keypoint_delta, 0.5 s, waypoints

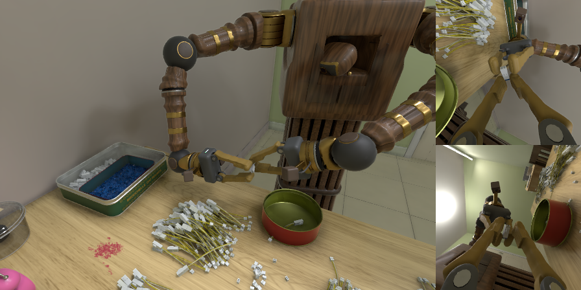R 64 323 433, 85 -18 -49, 19 98 -3, 17. L 92 315 454, -76 44 48, -45 -89 11, 8. Camera 1204, -1 50 87, 100 1 0

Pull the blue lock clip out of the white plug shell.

R500500500500500500500500500 L506534500487445502470435506
